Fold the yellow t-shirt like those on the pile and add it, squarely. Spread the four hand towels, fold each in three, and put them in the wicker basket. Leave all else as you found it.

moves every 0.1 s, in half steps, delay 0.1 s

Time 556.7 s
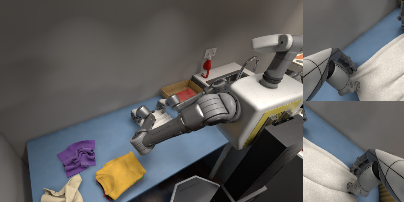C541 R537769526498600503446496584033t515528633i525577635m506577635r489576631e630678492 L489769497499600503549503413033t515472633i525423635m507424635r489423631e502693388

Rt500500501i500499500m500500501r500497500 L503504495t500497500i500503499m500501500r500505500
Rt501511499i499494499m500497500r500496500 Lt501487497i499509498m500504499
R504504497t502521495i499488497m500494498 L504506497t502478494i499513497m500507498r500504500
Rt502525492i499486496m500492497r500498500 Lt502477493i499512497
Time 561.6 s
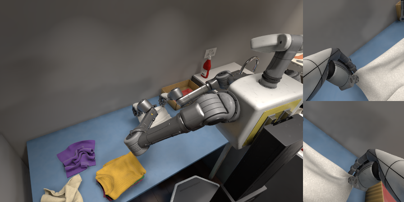C541 R539748523497600504446495584002t518544632i525562635m506563634r489559632e639668505 L492748494497600504548505412003t518455632i524437635m506436635r489441632e495686382

R513434490t502521491r500499500 L513432490t502480491
R511432494502500500500t502521491 L511432494t502480491r500501500e473468498
R510430500t502521491i497485495 L510430500500502500500t502480491e473466506
R507426505t502521491 L507428505t502480491e475466510
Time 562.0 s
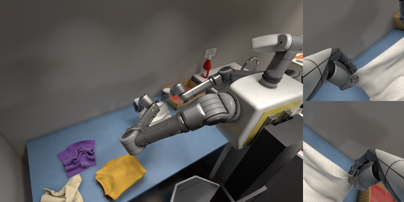C541 R541736522496600506446493584002t518544633i525562635m506563634r489558632e642663509 L494736492497600506547507412003t518455632i524437635m506436635r489441632e491681380

R504422510500500500500t502521491i497485494 L504422512502502502500t502480491e478464516
R502420514t502522491i498485494m500493498r500499500 L501418516t502480491e479464522
R501418518502500502500t502522491 L499416520t502480491
R500416524t502522490e499448518 L499416522500502500500t502480491
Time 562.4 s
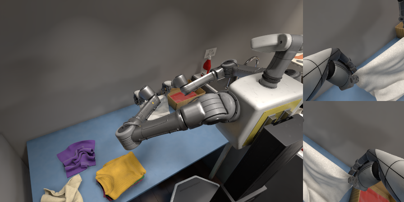C541 R541718525496600507447492584002t518544633i525562636m506563635r489557632e644651515 L494718496496600507546508411003t518455632i524437635m506436635r489441632e485672383

R496416527t502523490i497484494m500492497r500499500e497442517 L498416527t502480491
R496418527502500500500t502523490e498442514 L496416529502502502500t502480491
R496420527t502523490 L494420529t502480491
R496424527t502523490i498483493 L494424529t502480491
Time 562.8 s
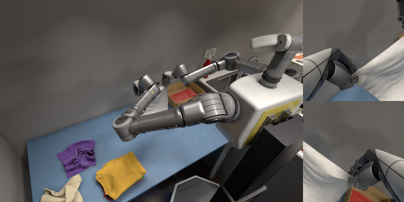C541 R540701531495600508446491584002t518544633i524562636m507562635r489556632e645639519 L492701502495600508544509411003t518455632i524437635m506436635r489441632e482664389

R494428529502500502500t502523490r500499500 L494428529502500500500t502480491
R493434530t502523489 L493432532502500502500t502480491
R491438532502500502500t502523489m499492496 L491436532502500502500t502480491
R489438534502500502500t502523489e486464500 L489438536502500502500t502480491
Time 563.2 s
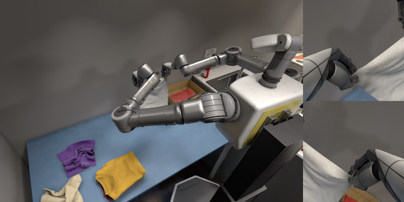C541 R538688537495599509446490584002t518544633i525562636m507562635r489556632e644634520 L490689508495599509544511411003t518455632i524437635m506436635r489441632e480660395

R488442538502500502500t502523489e484464499 L488440536504500501500t502480491
R488444538502500502500t502523490e483466497 L486444539t502480491
R489456532502500502500t502523490e487474496 L489454532502500502500t502480491
R492468524503500504500t502523490 L494466523t502480491e501486530
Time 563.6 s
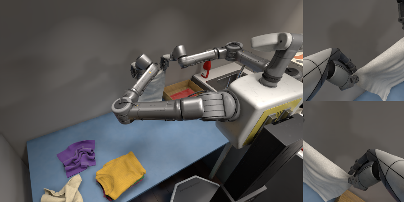C541 R534677545494599510447488584002t518544633i525562636m506562635r489556632e642626520 L487677516495599511544512411003t518455632i524437635m506436635r489441632e480654403

R498482512502500502500t502523490 L498482511502500502500t502480491e501492516
Rt502523490 Lt502480491
Rt502523490 Lt502480491
Rt502523490 Lt502480491
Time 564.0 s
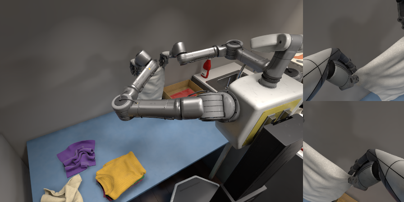C541 R533674548493599511446487583002t518544633i525562636m506562635r489556632e641623519 L486674519494599512544513411003t518455632i524437635m506436635r489441632e480651406

Rt502523490 Lt502480491
Rt502523490 Lt502480491
Rt502523490 Lt502480491
R506498499t502523490 Lt502480491
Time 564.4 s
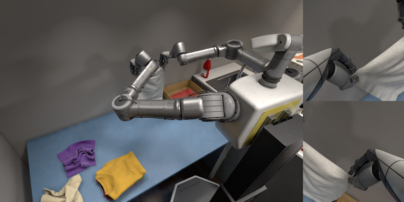C541 R533674548493599511447487583002t518544633i525562636m506562635r489556632e641623519 L486674519494599512544514411003t518455632i524437635m506436635r489441632e480651406

Rt502523489 Lt502480491
Rt502523489 Lt502480491
Rt502523490 Lt502480491
Rt502523490 Lt502480491
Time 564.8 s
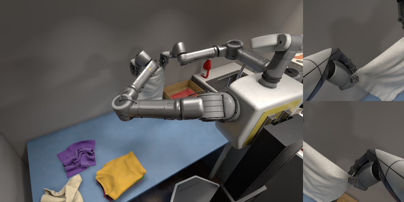C541 R533674548493599511447487583002t518544633i525562636m506562635r489556632e642623520 L486674519494599512544514411003t518455632i524437635m506436635r489441632e480651406

Rt502523490 Lt502480491
R500500502t502523490 L500498502t502480491
R494502513t502523490 L494502513t502480491
R485508523t502523489 L488508524t502480491
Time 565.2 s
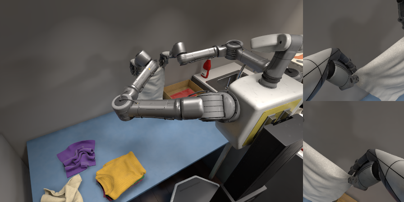C541 R533674548493599511446487583002t518544633i525562636m506562635r489556632e641623520 L486674519494599512544514411003t518455632i524437635m506436635r489441632e480651406

R482516527t502523489 L482516529500498500500t502480491
R485524521502500502500t502523490 L485522523t502480491
R498528502t502523490 L499526504t502480491
R511530482t502523490 L514528484t502480491
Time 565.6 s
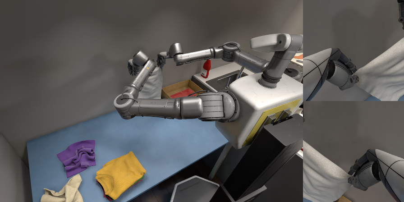C541 R529679554493599511447487583002t518544633i525562636m506562635r489556632e637625518 L482679525494599512545513412003t518455632i524437635m506436635r489441632e481653410

R523530466t502523490 L525530466t502480491
R530534457t502523490 L528534457t502480491
R531534453t502523490 L529536455t502480491
R531536453t502523489e517524503 L531536453t502480491
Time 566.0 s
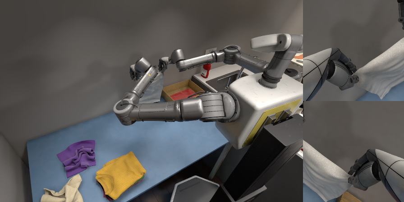C541 R534687545492599512447485583002t518544633i525562636m506563635r489556632e642632519 L487687516494599512545514412003t518455632i524437635m506436635r489441632e482659402

R531536453t502523489e517520503 L531534451t502480491
R532538448t502523490 L532534448t502480491
R534538448t502523490 L534538448t502480491
R534540448t502523490 L536540448t502480491
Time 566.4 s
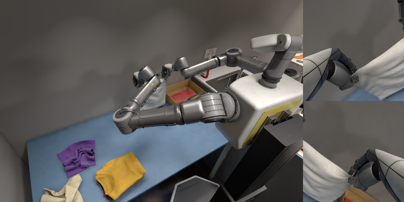C541 R539694536492599512447485583002t518544633i525562636m506563635r489556632e646636520 L492694507494599513545514412003t518455632i524437635m506436635r489441632e482663395

R534544448t502523490 L536544448t502480491e506522459
R534546446t502523490 L534546448t502480491e506520459
R534546446t502523489e514532496 L534548446t502480491
R536550444t502523489e511534494 L534550446t502480491
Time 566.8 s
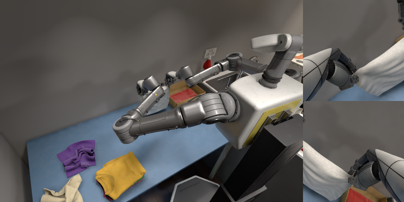C541 R546703525492599512447485583002t518544633i525562636m506563635r489556632e650643519 L499703497494599513545514412003t518455632i524437635m506436635r489441632e483667386

R536552444t502523490e511538492 L536550446t502480491
R536552446t502523490e508542489 L536550446t502480491
R534552446t502523490e510542488 L536552446t502480491
R534552446t502523490e510542486 L536552446t502480491
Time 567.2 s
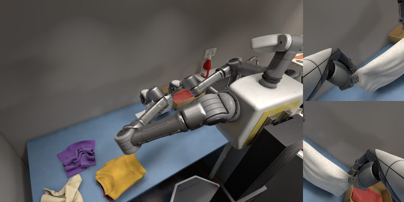C541 R554716513492599512447485583002t518544633i525562636m506563635r489556632e654653517 L507716484494599512545514412003t518455632i524437635m506436635r489441632e487675373

R534552446t502523490e510544484 L534552446t502480491
R532550448t502523489e508542485 L534550448t502480491
R533550450t502523489e507542483 L535552450t502480491
R533548450t502523490e507540483 L531550453t502480491
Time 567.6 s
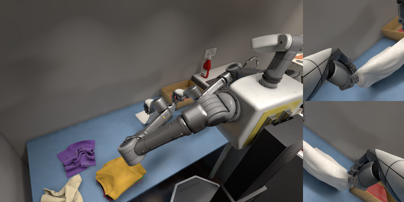C541 R560726503492599512447485583002t518544633i525562636m506563635r489556632e656660515 L513726474494599512545514412003t518455632i524437635m506436635r489441632e491679365

R531548453t502523490e507540481 L529548453t502480491
R531550453t502523490e507540479 L531550453t502480491
R529550453t502523490e507540479 L531550453t502480491
R529550455t502523490e506540477 L531550455t502480491
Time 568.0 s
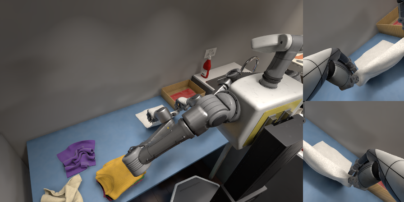C541 R566736493492599512447486583002t518544633i525562636m506563635r489556632e658669511 L519736464494599512545514412003t518455632i524437635m506436635r489441632e497684356

R529552455t502523489e508540476 L529550455t502480491
R529550455t502523489e508538476 L528548457t502480491
R528548457t502523490e506536477 L528548457t502480491
R528544459t502523490e506534475 L528546459t502480491
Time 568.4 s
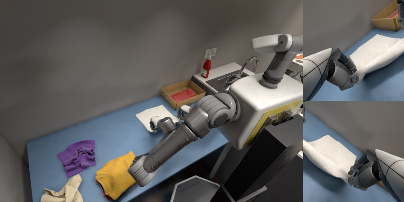C541 R572749483492599512447486583001t518544633i525562636m506563635r489556632e660680505 L526748454494599512545514412003t518455632i524437635m506436635r489441632e505689345

R526542461t502523490e508532474 L526542459t502480491
R524540462t502523490e506530477 L524540462t502480491
R523536464t502523490e505526479 L525536464t502480491
R521534466t502523489e505524479 L521532466t502480491
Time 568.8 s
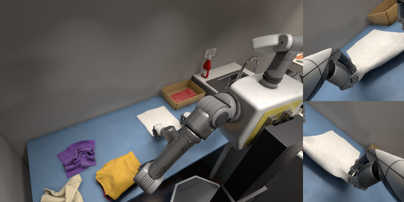C541 R577756476492599512447486583002t518544633i525562636m506563635r489556632e661685501 L530756447494599512545514412003t518455632i524437635m506436635r489441632e510690340

R522530470t502523489e505522481 L519528469t502480491
R520528471t502523490e505522481 L520528471t502480491
R518524473t502523490e505520483 L520524475500498500500t502480491
R516520475t502523490e503516483 L516522475t502480491
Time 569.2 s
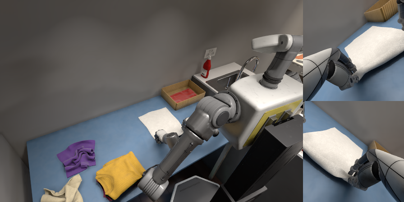C541 R580763469492599512447486583001t518544633i525562636m506563635r489556632e662690497 L534763441494599512545514412003t518455632i524437635m506436635r489441632e515692335

R513514482t502523490 L513514482500498500500t502480491
R510510488t502523489 L510508486t502480491
Rt502523489 L505504493t502480491
R504500497t502523490 Lt502480491
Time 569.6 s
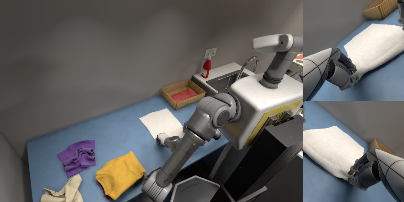C541 R583766466492599512447486583002t518544633i525562636m506562635r489556632e663692494 L536766437494599512546514412003t518455632i524437635m506436635r489441632e519693332

Rt502523490 Lt502480491
Rt502523490 Lt502480491
Rt502523490 Lt502480491
Rt502523490 Lt502481492
Rt502520492i497486494m500493497r500501500 Lt501483493i499514495m500507497
R502496500t500509497i498492497m500496499r500504500 L502496500t501483493i499513495
R502496500498502500500t499495501i499501499m501501500r500509500 Lt501487495i499511496m500505498r500499500
R502494500498502498500i500500499m501499500r500505500 L502494500t500496499i499505498m500503499r500497500
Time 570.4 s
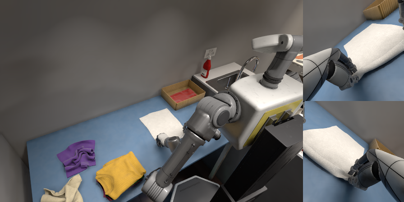C541 R582766466492599512447486583003t517544633i525562636m506563636r489558632e663692494 L536766437494599512546513412003t518455632i525437635m506436635r489441632e519693331

R502494500498500498500t499492501i500502500m500502500r500506500 L502494502498500498500t498508501i500497500m500498500r500492500
R500494502496500499500i500501500m500500499r500501500 L502494502495500497500t498508502i500498500m501500500r500495500
R500496502495500497500t499494500i500503500m500504500r500504500 L500494502493500497500t498511502i500496501m500497500r500494500
R500494502495500497500t500499500i500501500m500501500r500501500 L503494504493500497500t499506501i500498500m500499500r500498500
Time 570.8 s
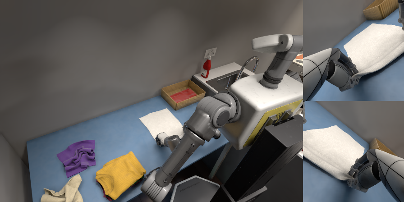C541 R582765466494599510447488584011t516537634i525564636m506564635r489564631e663692494 L536765437495599510546511412010t517461633i525435635m506434635r489435632e518692332

R500494502493500495500t500498500i500503500m500504500r500504500 L503496504493500497500t499505500i500496500m500496500r500495500
R500496502491500495500t500501500i500501500m500501500r500501500 L501496504493500497500t500499500i501500500m500501500r500500499
R498498502491500495500t500497500i500504500m500504500r500505500 L499496504491500497500t500502500i500497500m500497500r500497500
R497496505491500495500t500499500i500501500m500501500r500501500e494486513 L499496506491500495500t500500499i500499500m500499500r500499500
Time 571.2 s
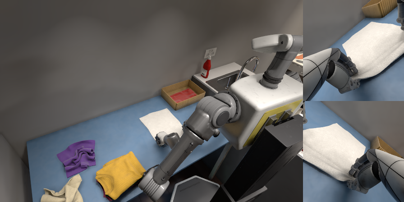C541 R582764467497600505447495584016t516534634i525566635m507567635r489567632e664691496 L536764438497600506546506412020t516468634i525432635m507432635r489431631e516692335

R495498509487498492500t499496500i500504500m500503500r500504500 L500496512487504492500t499504500i500496500m500495500r500495500
R492498511480496487500t500499500i500501500m499500500r500500499 L501498518478508489500t500501500i500499500m500499500r500499500
R488498512477496485500t499497500i500504500m500504500r500503500 L505498521474510490500t499504500i500497500m500497500r500497500
R487498510480496487500t499494500i500506500m500506500r500506500 L507498521476508490500t499506500i500494500m500495500r500495500
